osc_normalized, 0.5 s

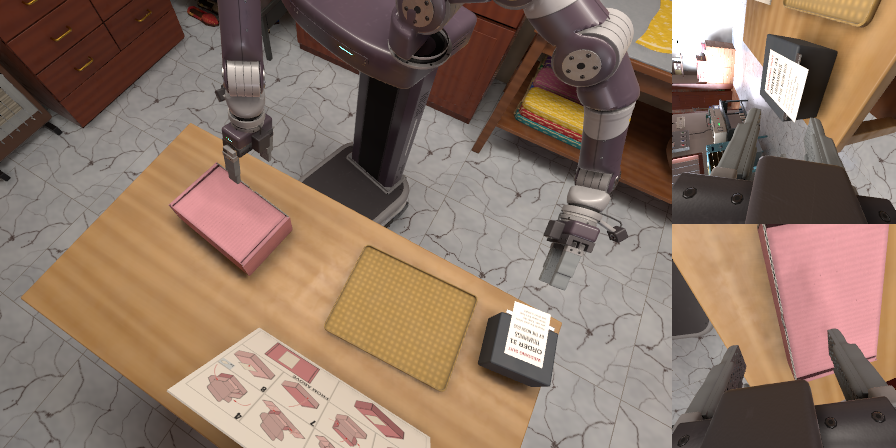R 442 76 958, 21 4 -98, 97 14 21, 84. L 152 695 927, 80 37 -47, -43 -20 -88, 46. Base. Camera 627 537 1656, -29 -29 -91, -73 68 1

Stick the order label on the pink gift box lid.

[0.000, 0.000, 0.000, 0.000, 0.000, 0.000, -0.79, 0.205, 0.057, -0.208, 0.011, 0.006, -0.014, 0.03, 0.000, 0.000, 0.000]
